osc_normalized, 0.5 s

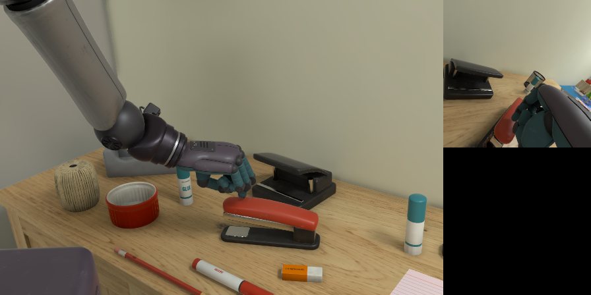R 303 421 90, 32 12 -94, 94 6 33, 0, tips 21 44 80, 17 52 122, 6 44 75, -10 40 66, -22 38 60. Camera 337 -293 487, -7 92 -40, 100 5 -8

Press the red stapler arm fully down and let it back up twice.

[-0.034, 0.003, -0.189, 0.000, 0.000, 0.000, 1.00, 0.000, 0.000, 0.000, 0.003, -0.006, -0.006, 0.000, 0.000, 0.000, 0.000, 0.000, 0.000, 0.000, 0.000, 0.000]
